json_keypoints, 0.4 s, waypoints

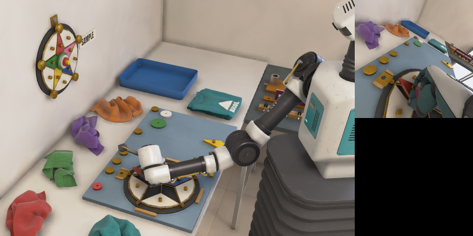R 526 -278 858, 17 -13 -98, -38 -92 6, 2, tips 18 33 107, 18 57 108, 6 45 63, -10 42 57, -22 42 51. Base. Camera 621 958 1938, -14 -82 -55, -99 13 5
{"arm": {"points": [506.4, -262.5, 975.1, 530.6, -267.5, 857.1, 522.0, -288.2, 858.3], "thumb": [17.7, 33.4, 106.5], "index": [18.4, 56.9, 108.4], "middle": [6.4, 44.9, 62.6], "ring": [-10.4, 42.2, 56.6], "little": [-21.9, 41.6, 51.1]}, "base": [0.0, 0.0, 0.000]}

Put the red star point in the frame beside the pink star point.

{"arm": {"points": [504.8, -263.4, 975.3, 528.6, -269.3, 857.4, 520.9, -287.7, 858.5], "thumb": [18.5, 41.3, 102.9], "index": [20.4, 48.2, 103.7], "middle": [6.4, 45.0, 62.6], "ring": [-10.6, 42.4, 56.4], "little": [-21.5, 41.7, 51.0]}, "base": [0.0, -0.1, 0.000]}
